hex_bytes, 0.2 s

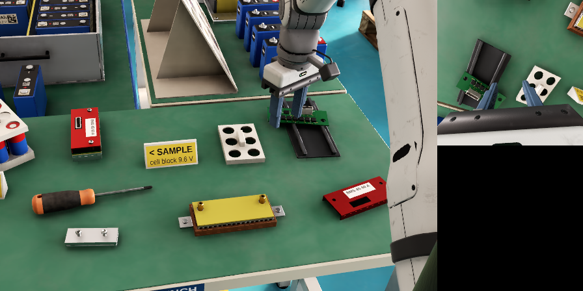R 159 559 804, 0 100 1, -78 1 -62, 50. Camera 630, 3 62 78, 100 -5 0

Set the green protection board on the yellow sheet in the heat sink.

8008008008008008008C7
